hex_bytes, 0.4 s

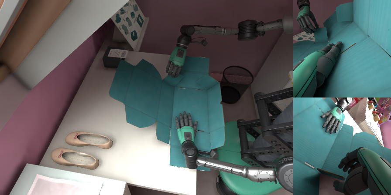R 139 733 750, -21 98 5, -23 0 -97, 30, tips 15 23 124, 21 69 125, 4 68 125, -12 68 122, -28 71 109. L 186 893 464, 1 90 43, -5 43 -90, 30, tips 55 -104 74, 27 -144 97, 4 -154 102, -18 -145 97, -40 -125 83. Base. Camera 1539, -1 78 62, 100 2 0

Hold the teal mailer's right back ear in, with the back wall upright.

7FF8008FD800800800D327FB83C8018007AD8018007AD8018007A87FD7FE7AD800800800800800800800D8B8008008008008008008027FF7FD7FF7E87F8800800800800800800
